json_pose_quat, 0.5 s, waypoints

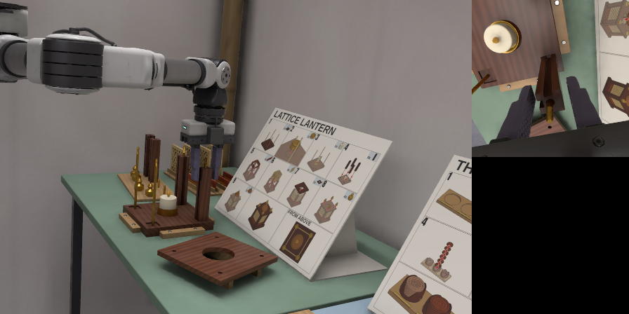R 654 -187 126, 0 -1 -100, 100 3 0, 38. Base. Camera 160 -1197 420, 48 85 -22, 88 -47 9
{"arm": {"position": [0.654, -0.187, 0.126], "rotation": [0.004, 0.697, 0.717, 0.000], "gripper": 0.038}, "base": [0.000, 0.000, 0.000]}

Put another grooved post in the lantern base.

{"arm": {"position": [0.655, -0.186, 0.149], "rotation": [0.004, 0.697, 0.717, 0.001], "gripper": 0.040}}
